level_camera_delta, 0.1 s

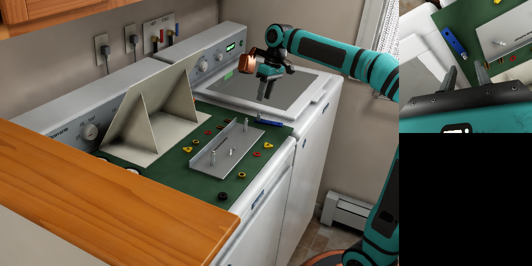R 257 629 1351, -16 98 -10, -65 -18 -74, 42. Camera 743, 2 51 86, 100 -3 0

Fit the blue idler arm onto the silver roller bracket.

R510514489508477492500
